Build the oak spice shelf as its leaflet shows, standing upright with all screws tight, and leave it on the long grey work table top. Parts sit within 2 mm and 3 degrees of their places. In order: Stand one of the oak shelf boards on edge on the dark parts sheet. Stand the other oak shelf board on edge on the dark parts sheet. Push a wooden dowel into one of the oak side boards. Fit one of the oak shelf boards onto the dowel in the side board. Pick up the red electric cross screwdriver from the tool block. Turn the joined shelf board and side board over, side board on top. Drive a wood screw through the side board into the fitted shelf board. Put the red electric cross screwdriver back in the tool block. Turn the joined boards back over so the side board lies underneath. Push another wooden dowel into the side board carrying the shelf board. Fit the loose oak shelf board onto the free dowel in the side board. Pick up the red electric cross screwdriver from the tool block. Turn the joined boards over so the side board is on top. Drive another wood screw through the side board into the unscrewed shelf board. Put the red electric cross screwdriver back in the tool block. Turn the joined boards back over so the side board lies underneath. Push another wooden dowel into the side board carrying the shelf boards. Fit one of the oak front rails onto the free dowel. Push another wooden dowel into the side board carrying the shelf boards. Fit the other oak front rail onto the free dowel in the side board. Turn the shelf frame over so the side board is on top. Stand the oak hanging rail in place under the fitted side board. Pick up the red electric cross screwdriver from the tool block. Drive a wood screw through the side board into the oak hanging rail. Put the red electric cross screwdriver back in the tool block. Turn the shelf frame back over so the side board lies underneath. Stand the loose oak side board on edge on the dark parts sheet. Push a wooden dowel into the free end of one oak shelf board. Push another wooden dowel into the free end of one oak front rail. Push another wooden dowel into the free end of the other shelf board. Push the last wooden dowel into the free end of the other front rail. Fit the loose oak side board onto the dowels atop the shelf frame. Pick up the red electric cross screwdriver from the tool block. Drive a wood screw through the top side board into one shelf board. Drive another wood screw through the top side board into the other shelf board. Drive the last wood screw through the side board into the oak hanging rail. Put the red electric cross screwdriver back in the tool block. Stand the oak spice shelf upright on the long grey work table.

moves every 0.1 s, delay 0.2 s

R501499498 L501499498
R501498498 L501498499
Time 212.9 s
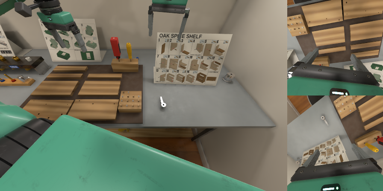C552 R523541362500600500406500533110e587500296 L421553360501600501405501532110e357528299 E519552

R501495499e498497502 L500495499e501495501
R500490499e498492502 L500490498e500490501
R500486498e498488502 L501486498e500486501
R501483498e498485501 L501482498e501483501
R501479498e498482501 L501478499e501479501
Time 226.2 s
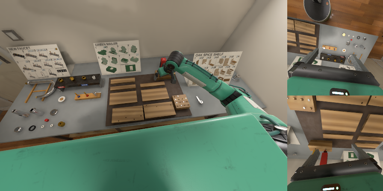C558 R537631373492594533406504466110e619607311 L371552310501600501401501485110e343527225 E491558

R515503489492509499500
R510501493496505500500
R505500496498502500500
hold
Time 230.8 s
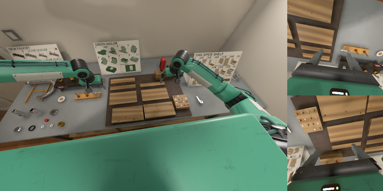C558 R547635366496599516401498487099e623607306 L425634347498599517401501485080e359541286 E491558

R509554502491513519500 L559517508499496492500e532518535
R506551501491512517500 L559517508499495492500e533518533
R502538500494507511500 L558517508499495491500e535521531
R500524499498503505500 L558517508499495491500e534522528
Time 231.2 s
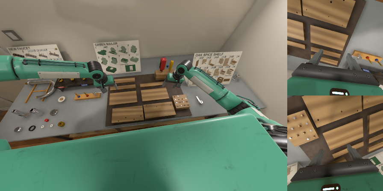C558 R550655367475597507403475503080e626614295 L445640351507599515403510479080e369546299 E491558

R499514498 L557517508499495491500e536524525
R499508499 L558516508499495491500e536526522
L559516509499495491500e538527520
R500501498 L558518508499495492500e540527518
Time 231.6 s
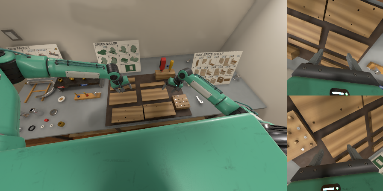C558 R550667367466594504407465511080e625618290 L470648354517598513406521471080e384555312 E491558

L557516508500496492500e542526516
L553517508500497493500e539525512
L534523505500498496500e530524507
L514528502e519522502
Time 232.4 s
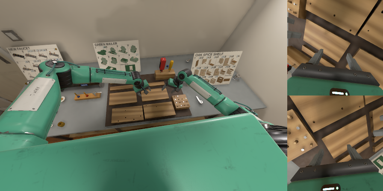C558 R550668367466594504407465511080e625618290 L504666360531594513414533462080e409575321 E491558

hold
hold
hold
L499499499
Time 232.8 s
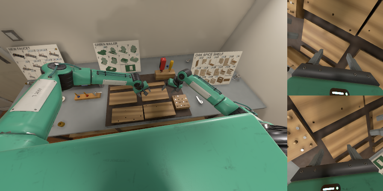C558 R550668367466594504407465511080e625618290 L504668360531594513414534463080e410576321 E491558

R498498499
L499499499
R498499498
hold
hold
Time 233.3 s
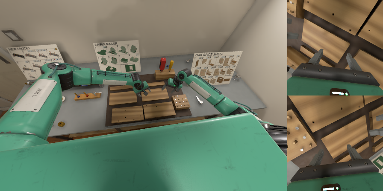C558 R550668367466594504407465511080e625618290 L504668360531594513414534463080e410576321 E491558

R499498499
R499500499 L499501499
R499505499 L499505498
R499512498 L499510497
R499517498500501499500 L499515497
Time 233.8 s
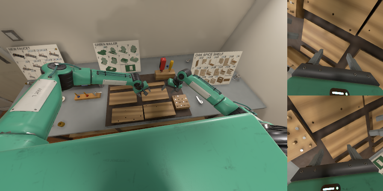C558 R550668367466594504407465511080e624618290 L504669360531594513414534463080e410576321 E491558

R499519498 L499517497
R499518498 L499517497
R499515498 L499514498e505508499
R497511498 L500511499e506505500
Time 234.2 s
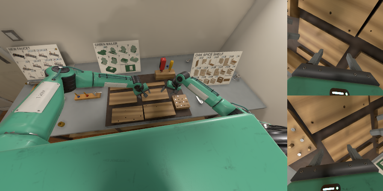C558 R550675367466594504407466512080e623621289 L504675360531594513414534463080e411580320 E491558

R496507498 L502507499
R495503499 L504503499
R495500499 L504500499
R495498499 L504499500
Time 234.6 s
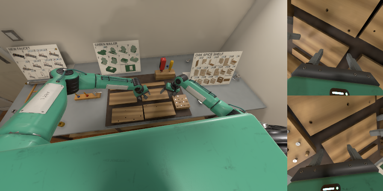C558 R549681366466594504407466512080e621622288 L505680360531594513414534463080e413583320 E491558

R495497498 L504497500
R495493498 L503493500
R495487499 L503487500
R495481500 L503480500
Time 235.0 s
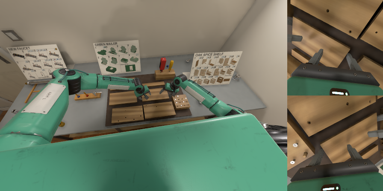C558 R548681366467594504406467512081e621623289 L506680360530594513413533463081e414583320 E491558

R495477500500501502500 L503477501
R495477502 L503477503
R495478504 L503478505e499488503
R494479506 L503479506
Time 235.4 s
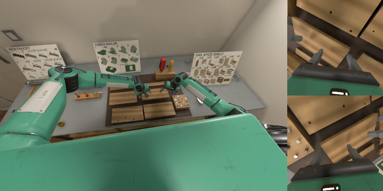C558 R548675367468595504406467512081e622621290 L506674360530595513413533463081e413580321 E491558

R494480507 L502480508
R493482509 L502481509
R493483511 L502482511
R493484512 L501484512
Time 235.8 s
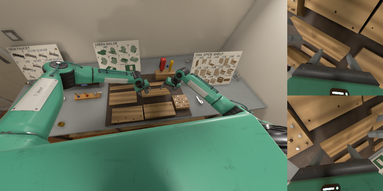C558 R547667370467594505406467512081e622619293 L505666363530595513413533463081e412575322 E491558

R493487512 L501486513
R494489514 L501488514
R494491515 L501490515
R493492515 L501492516e507499502
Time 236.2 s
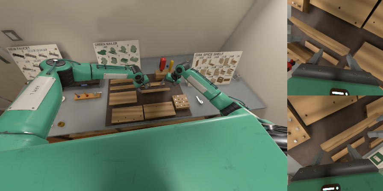C558 R547661375468594504406467512081e619618298 L504661369530595513413533463081e412572322 E491558

R493494515 L501493516
R493496515 L501495515
R493498514 L501497514
R494499512 L501498512
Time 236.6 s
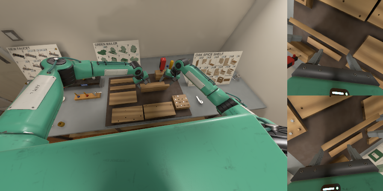C558 R546659383467594504406467512080e615617303 L503658376530595513413533463081e414571323 E491558

R494500509 L502499510
R494500506 L502499507
R495500503 L503499503
L503499500
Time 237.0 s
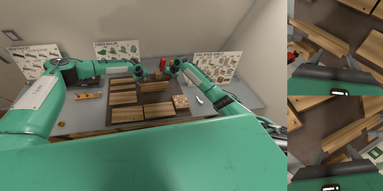C558 R545658388467594504406467512080e612616307 L503658382530595513413533463081e416573323 E491558

hold
hold
hold
hold
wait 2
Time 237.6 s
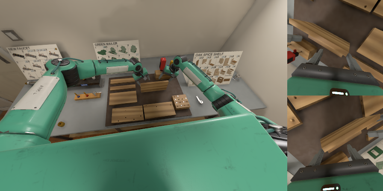C558 R545658390467594504406467512080e611616308 L503658383530594513413533463081e416573323 E491558

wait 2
R497499499 L502498499
R499499499 L500498499
R502498499 L497497498
R505494499 L494494497
R504480499 L492481497
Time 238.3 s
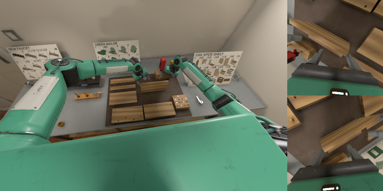C558 R545658390467594504407466512080e611616307 L502658383531594513413533463080e416573323 E491558

R499468497 L490469496e486482499
R484472490 L479473490e478481497
R468485482 L467485483e467488491
R454498476 L455498476e458495485
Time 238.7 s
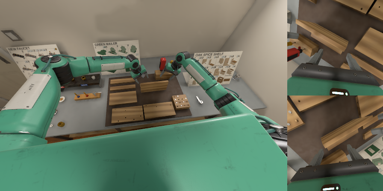C558 R545650389466594505407466512080e613614308 L499649382531594514414534463080e411569322 E491558

R447504473 L448506473e454498480
R445508470500499500500 L446510471e452501475
R446508471 L446510471e456501474
R447509471 L447510471e457501471
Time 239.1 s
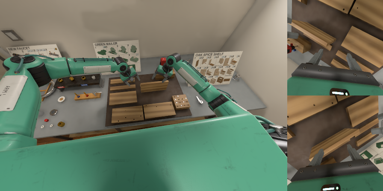C558 R526650379466594504407466512080e607618309 L480649372531594514414534463080e394564316 E491558

R447509471 L447509472e459501469
R446509471 L447510471e462503467
R446508471 L447510471e463502464
R446508471 L447510471e466501463
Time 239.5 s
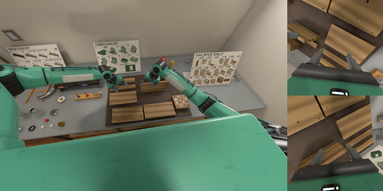C558 R504654367466594504407466512080e595624309 L457653360531594514414534463080e374564303 E491558

R450510472 L451512472e471501465
R467517481 L468519482
R486525491 L487527492
R499525498 L498525498
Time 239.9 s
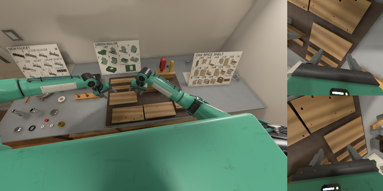C558 R482659356466594504407466511080e581630309 L436659349532594514414535463080e359564287 E491558

R502518500 L502516500
R502508500 L501507499
hold
L500499498500500500500
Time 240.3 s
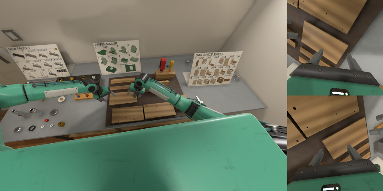C558 R480668355466594504407466512080e577633306 L434668348531594514414534463080e359569285 E491558

hold
hold
hold
R502499499 L503498500
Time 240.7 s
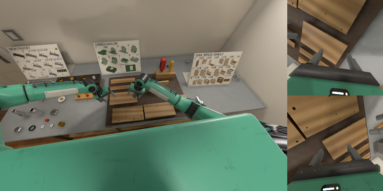C558 R480668355466594504407466511080e578633306 L434668348531594514414534463080e359569286 E491558

R503499499 L504498500
R503500500
hold
hold
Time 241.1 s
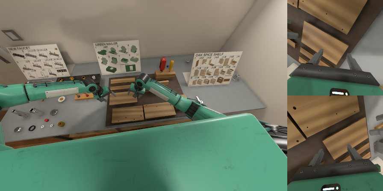C558 R481668355466594504407466512080e578633306 L435668349531594514414534463080e359569286 E491558

hold
R501503499 L501503499
R500509498 L501508499
R499515498 L501514499
R499519499 L500517499e506507506
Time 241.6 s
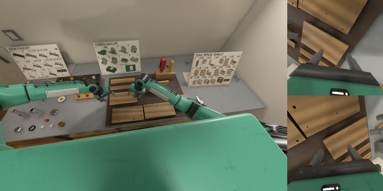C558 R481670355466594504407466512080e578633306 L435669349531594514414534463080e359570286 E491558

R500519499e499502498 L500517499
R500516499 L501515499
R500512499 L502513498
R499509499 L503509499
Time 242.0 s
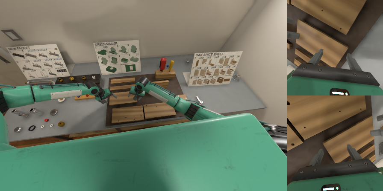C558 R480677355466594504407466511080e578635304 L435676349532594514414534463080e361573288 E491558

R498505498 L504504500
R496501498 L506501500
R496499499 L506499500
R497498499 L506498499500501500500
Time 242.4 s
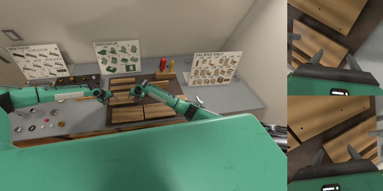C558 R479681355466594504407466511080e577635303 L436680349532594514414534463080e363575289 E491558

R497494499 L506494500
R497489499 L505489500
R497482499 L505482501
R497477500 L505477501
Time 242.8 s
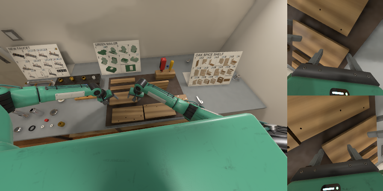C558 R479680355467594504406467511081e576635303 L436679349531594513413533463081e364575289 E491558

R497475502 L505475503
R496476504 L504476505
R496477506 L504476508e500489503
R496478508 L504477509
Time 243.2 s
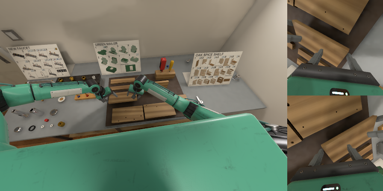C558 R478672356468595504406467511081e576633306 L436671350530594513413533464081e362572288 E491558

R496480509 L504479511
R495482510 L503481512
R495483512 L503482514
R495485514 L503484515
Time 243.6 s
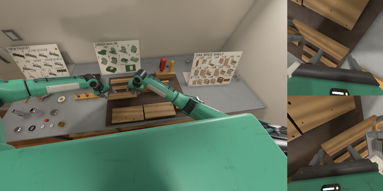C558 R478664360468595504406467511081e574631310 L436663354530594513413533463081e361567289 E491558

R495486515 L503486516
R495489515 L503488517
R495491517 L503490519
R495493517 L503492519e509500510
